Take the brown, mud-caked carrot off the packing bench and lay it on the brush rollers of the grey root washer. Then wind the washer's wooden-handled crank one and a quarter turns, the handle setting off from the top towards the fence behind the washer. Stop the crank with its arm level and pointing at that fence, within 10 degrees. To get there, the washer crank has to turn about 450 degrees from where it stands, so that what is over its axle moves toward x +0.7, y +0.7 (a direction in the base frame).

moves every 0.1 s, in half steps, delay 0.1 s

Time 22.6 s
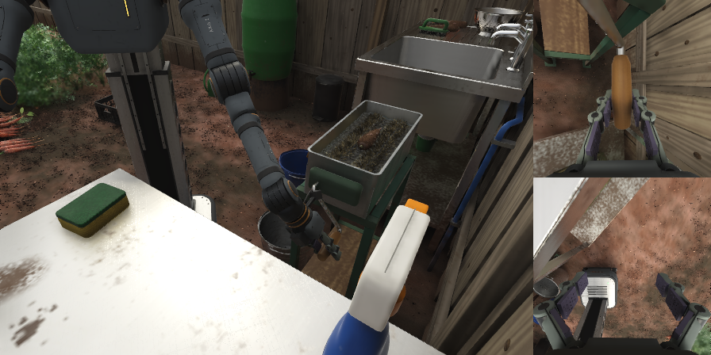C537 R358605335500600500401500483106e347567414 L540661382558582499570450450028e477572445

L393540576502500504507
L388520580500500503506
L388504580
L389484578502500501508
L395466574500498503507
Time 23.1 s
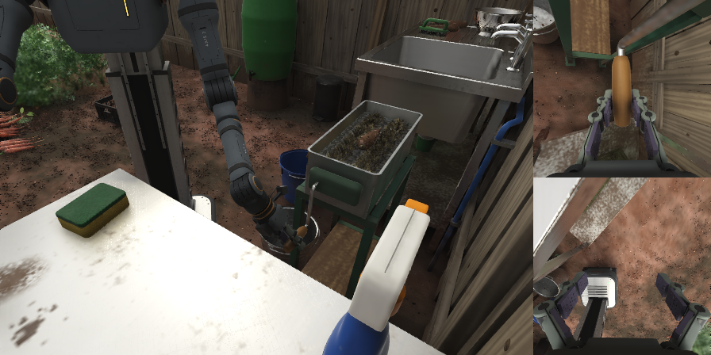C537 R357605336500600500401500483106e347566414 L519667397556583500571452449029e467588467

L401446569
L409428565498500499500
L419412557498500499500
L429398550497500498500
L444386541
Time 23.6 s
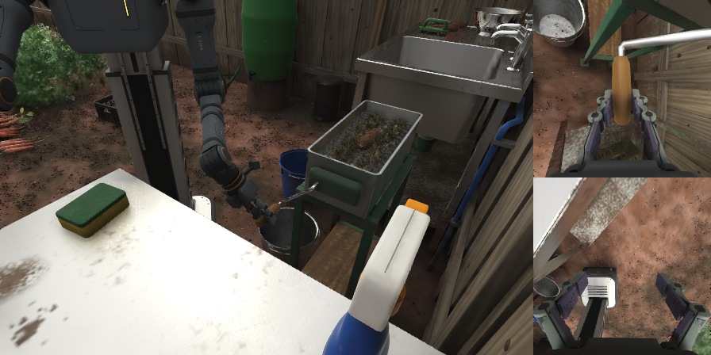C537 R357605335500600500401500483106e347566414 L500655410555583499571452449029e455594489

L455378532496500495500
L470372521496500495500
L485368511495500494500
L501366498493500493500
L517366487494500491500
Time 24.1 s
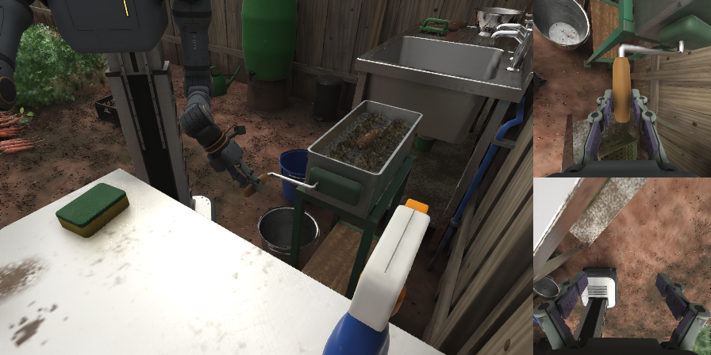C537 R357605336500600500401500483106e347566414 L492627416557582497571450450029e445594496

L536372474493500490505
L550380465494500491500
L568392453493500490500
L581404445
L592420438493500493507
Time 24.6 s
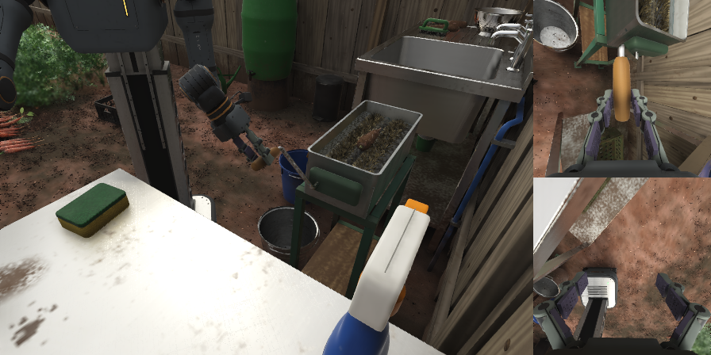C537 R357605336500600500401500483106e347566414 L502604409561579495568445452029e459593485

L597436434495500494506
L605456430496500492500
L608474430496500492500
L608496430
L605514430
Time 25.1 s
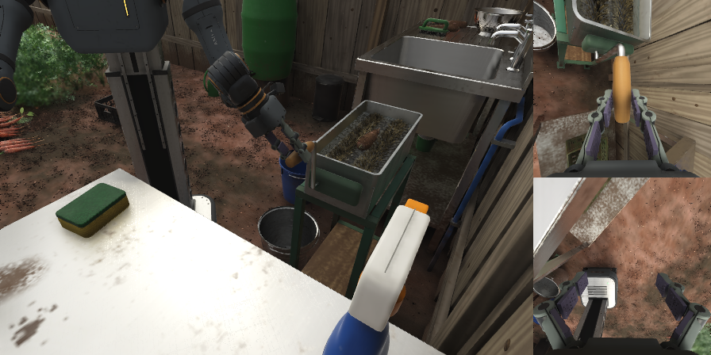C537 R357605335500600500401500483106e347566414 L523596394563578494567442453029e480585471

L600534434
L592552438
L583572444500500497500
L574586449
L563600457500500500500
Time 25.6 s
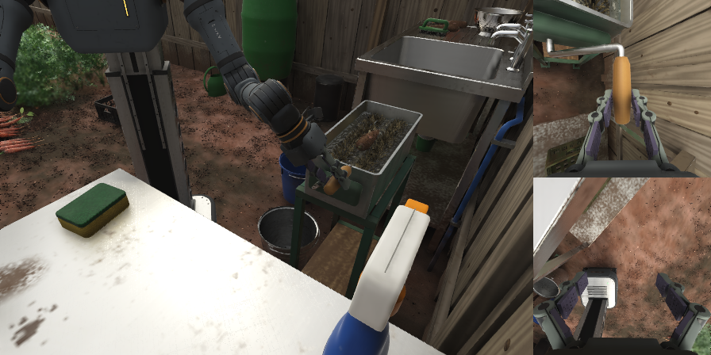C537 R357605335500600500401500483106e347566414 L542608381564577494566442453029e484578461

L552608466502500501500
L538610475502500504500
L523602485
L513582492503502502500
L504558498
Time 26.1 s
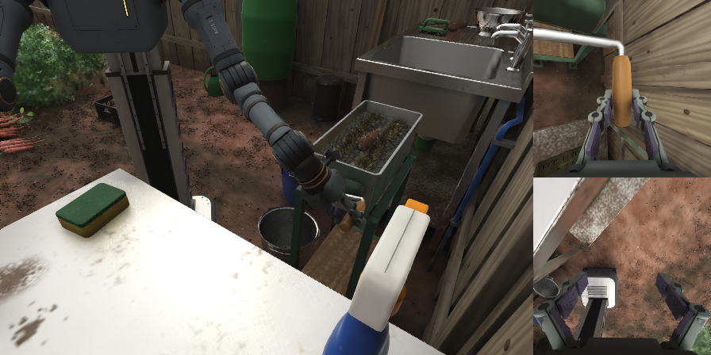C537 R357605335500600500401500483106e347567414 L550629375562578496568443453029e482574451

L500532503
hold
L498506503499500502500
hold
hold
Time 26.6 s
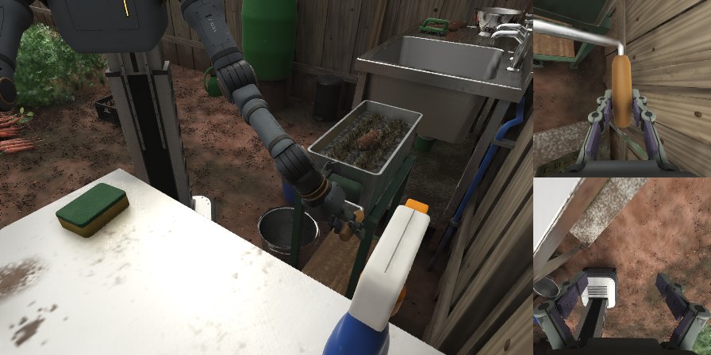C537 R357605335500600500401500483106e347566414 L551633374562579496568444452028e482573450

L498500503500500500533
hold
hold
hold
hold
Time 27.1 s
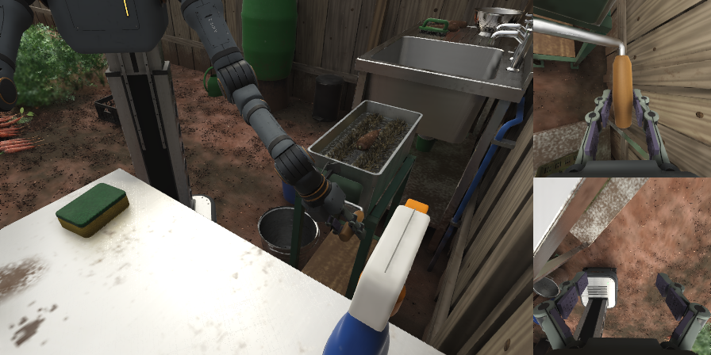C537 R357605335500600500401500483106e347567414 L551634375562579496568445452046e482573450

hold
hold
hold
L498494503
L493488503
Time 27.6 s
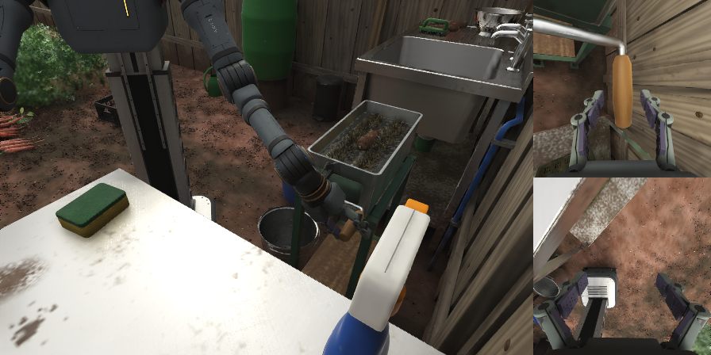C537 R357605335500600500401500483106e347566414 L550634375562579496568445452062e482573450

L485478504498500499540
L470458503500500500540
L458438504500500500540
L445416505500498500539
L439402505
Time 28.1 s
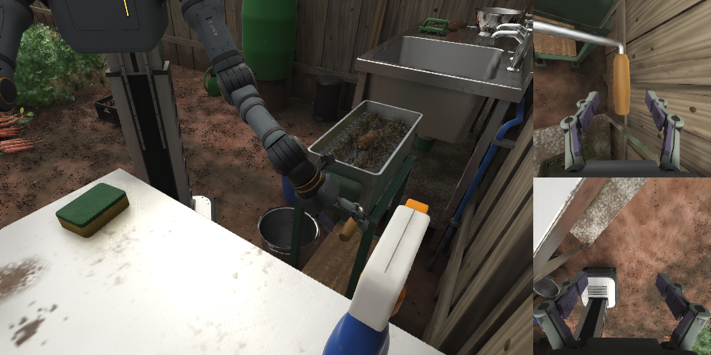C537 R357605335500600500401500483106e347566414 L546626375562579496568444452084e481575453

L442400505
L452410505
L465430504
L478452504
L488472503
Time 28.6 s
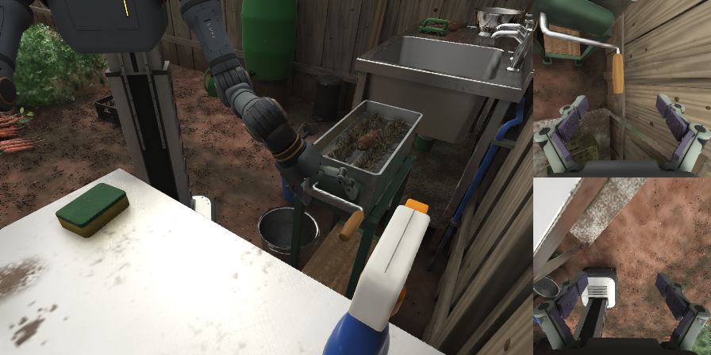C537 R357605335500600500401500483106e347566414 L535608376562578496568444452106e479578455

hold
hold
hold
hold
hold
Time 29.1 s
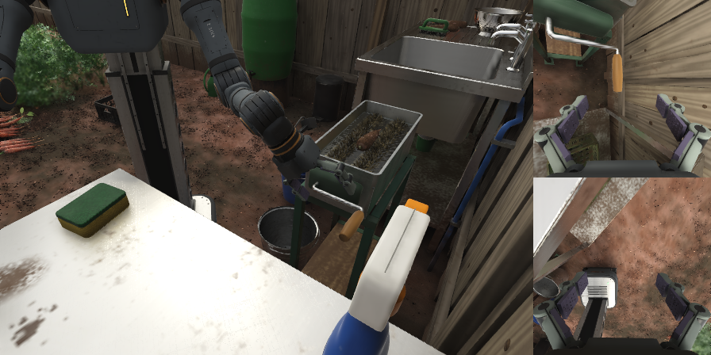C537 R357605335500600500401500483106e347566414 L534607376562579497568444452105e478578455

hold
hold
hold
hold
hold
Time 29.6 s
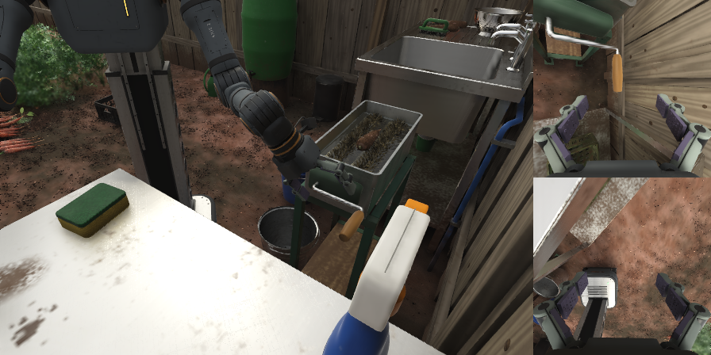C537 R357605335500600500401500483106e347566414 L534607376562579497568444452105e478578455

hold
hold
hold
hold
hold
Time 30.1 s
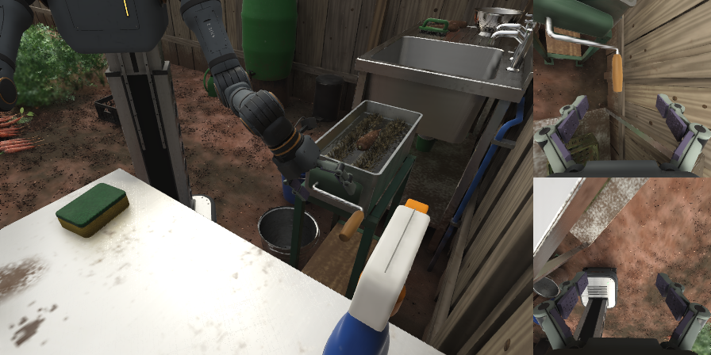C537 R357605335500600500401500483106e347566414 L534607376562579497568444452105e478578455

hold
hold
hold
hold
hold
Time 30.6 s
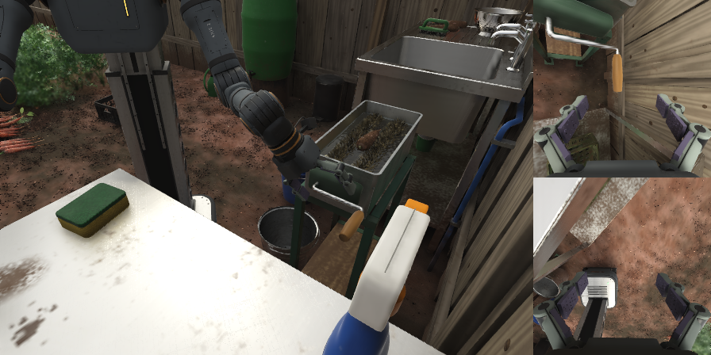C537 R357605335500600500401500483106e347566414 L534607376562579497568444452105e478578455

done
